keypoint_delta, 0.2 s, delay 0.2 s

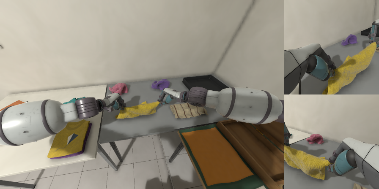R 129 495 466, -46 88 7, -30 -22 93, 0, tips 22 47 154, 31 63 155, 5 56 153. L -133 495 421, 36 91 18, -9 23 -97, 0, tips 21 -50 153, 32 -65 156, 7 -55 152. Base. Head -10 42. Camera 1416, 0 67 74, 100 0 0

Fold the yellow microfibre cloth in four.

R509524456496497510496495510t504538483i497475488m502493496 L505525454502497514502495513t505467485i496527487m500506497 B500500500 E500500
